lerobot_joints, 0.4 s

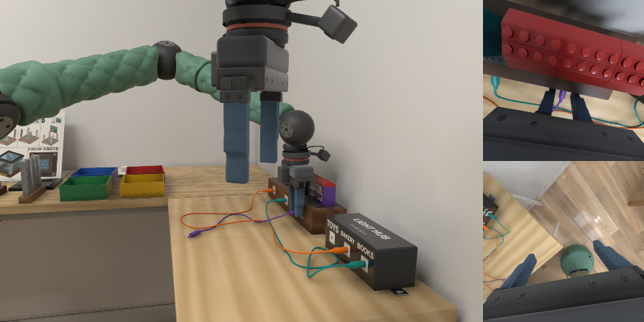R joints 101 24 -86 98 -79 97 -104, 738 48 258, 0 0 -100, 0 -100 0, 110. L joints -42 112 25 104 100 -67 55, 697 590 43, 3 2 -100, 50 -87 -1, 29. Torso joints 553. Base. Camera 847 -340 325, -30 94 -17, 95 31 0
{"right_j1.pos": 101.4, "right_j2.pos": 23.8, "right_j3.pos": -86.1, "right_j4.pos": 98.3, "right_j5.pos": -78.7, "right_j6.pos": 96.7, "right_j7.pos": -104.4, "right_grip.pos": 100, "left_j1.pos": -42.4, "left_j2.pos": 112.1, "left_j3.pos": 25.0, "left_j4.pos": 103.9, "left_j5.pos": 99.7, "left_j6.pos": -66.5, "left_j7.pos": 54.9, "left_grip.pos": 26, "t1.pos": 553.3, "forward.pos": 0.0, "left.pos": 0.0, "turn_left.pos": 0.0}

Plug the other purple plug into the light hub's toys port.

{"right_j1.pos": 101.5, "right_j2.pos": 23.8, "right_j3.pos": -86.0, "right_j4.pos": 98.4, "right_j5.pos": -78.7, "right_j6.pos": 96.7, "right_j7.pos": -104.4, "right_grip.pos": 100, "left_j1.pos": -39.9, "left_j2.pos": 111.1, "left_j3.pos": 24.8, "left_j4.pos": 105.5, "left_j5.pos": 99.5, "left_j6.pos": -68.5, "left_j7.pos": 52.9, "left_grip.pos": 26, "t1.pos": 553.3, "forward.pos": 0.0, "left.pos": 0.0, "turn_left.pos": 0.0}
